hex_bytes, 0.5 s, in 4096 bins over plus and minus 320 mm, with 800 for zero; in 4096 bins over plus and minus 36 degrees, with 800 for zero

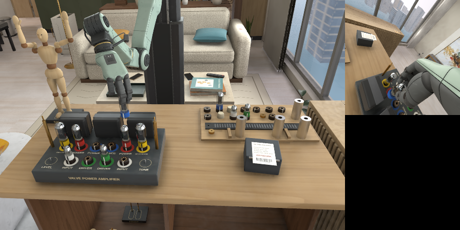R -198 454 848, 0 100 0, 46 0 -89, 21, tips 20 37 148, 32 77 149, 9 77 150, -13 51 68. Base. Camera 703, -2 53 85, 100 4 0

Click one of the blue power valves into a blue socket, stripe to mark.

54F7BF95C80A816669F29800800800800800800800800800800800800800800800
